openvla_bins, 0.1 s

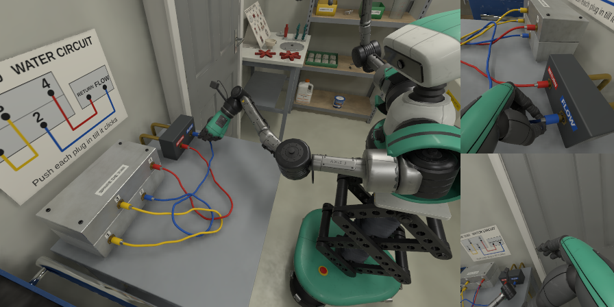R 290 -539 768, -55 83 -11, -82 -50 28, 96, tips 15 -12 123, 21 106 124, 4 106 125, -13 107 122, -28 104 102. L -117 -74 899, -60 34 73, 28 -76 59, 0, tips 15 -39 124, 16 -55 126, 7 -44 67, -10 -41 59, -21 -40 53. Base. Camera 603, -1 -73 -68

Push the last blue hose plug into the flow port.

128 128 128 128 128 128 255 128 128 128 128 128 128 128 128 128 128 128 128 128 128 128 126 128 129 128 128 128 0 128 128 128 128 128 128 128 128 128 128 128 128 128 128 128 128 128 128
